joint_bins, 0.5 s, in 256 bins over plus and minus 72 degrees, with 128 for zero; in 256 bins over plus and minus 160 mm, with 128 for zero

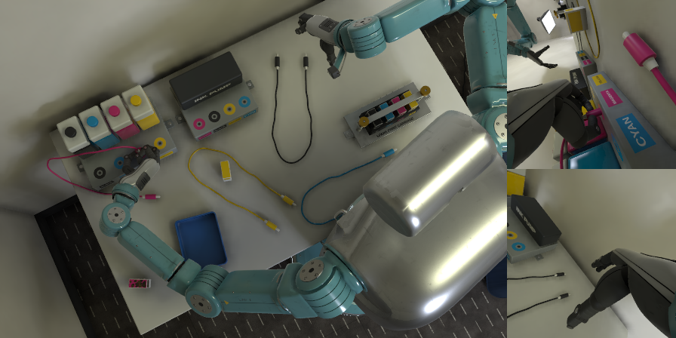R joints 106 44 -86 123 -118 87 -101, 501 -145 192, 0 0 -100, 100 0 0, 96, tips 15 -12 123, 21 106 124, 4 106 125. L joints 42 40 -9 65 104 -70 -143, 630 347 60, 84 -24 -49, 25 97 -6, 1, tips 16 -35 106, 18 -57 108, 6 -45 63. Torso joints 258. Base. Camera 198 320 1407, 14 -12 -98, -66 -75 0

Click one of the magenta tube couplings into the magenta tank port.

128 128 128 128 128 128 128 255 128 128 128 128 128 128 128 128 128 128 128 128 127 128 128 128 9 123 151 143 123 108 143 128 128 128 128 128 128 128
